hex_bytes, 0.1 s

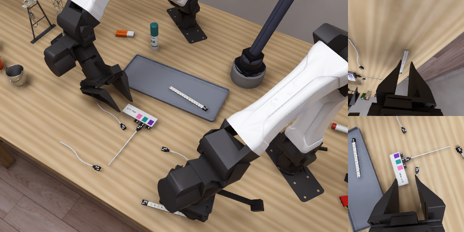R -119 690 534, 40 85 -35, -63 -2 -78, 44. L 59 701 245, -33 94 6, -28 -4 -96, 23. Camera 741, 2 81 58, 100 -2 0

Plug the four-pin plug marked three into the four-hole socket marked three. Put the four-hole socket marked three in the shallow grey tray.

84088783575E7D78E56A58008088157FA7FA802B27
